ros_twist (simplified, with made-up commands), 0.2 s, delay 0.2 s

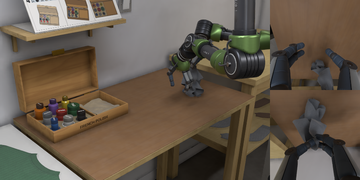R 488 -85 967, 40 4 -92, -10 99 -1, 0, tips 0 -5 141, 12 8 144, -12 7 144. L 401 105 932, 7 -9 -99, 99 10 6, 57, tips 0 38 146, 12 -36 146, -12 -37 147. Base. Camera -577 1216 1527, 70 -60 -39, -65 -76 1

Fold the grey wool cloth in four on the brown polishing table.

right_twist: {linear: {x: 0.110, y: 0.013, z: -0.103}, angular: {x: -0.01, y: 0.15, z: -0.03}}
right_gripper: {position: 0.000}
right_thumb: {thumb_x: 0.000, thumb_y: 0.000, thumb_z: 0.000}
right_index: {index_x: 0.000, index_y: 0.000, index_z: 0.000}
right_middle: {middle_x: 0.000, middle_y: -0.005, middle_z: 0.000}
left_twist: {linear: {x: 0.000, y: 0.000, z: 0.000}, angular: {x: 0.00, y: 0.00, z: 0.00}}
left_gripper: {position: 0.058}
left_thumb: {thumb_x: 0.000, thumb_y: 0.000, thumb_z: 0.000}
left_index: {index_x: 0.000, index_y: 0.000, index_z: 0.000}
left_middle: {middle_x: 0.000, middle_y: 0.000, middle_z: 0.000}
cmd_vel: {linear: {x: 0.000, y: 0.000}, angular: {z: 0.00}}
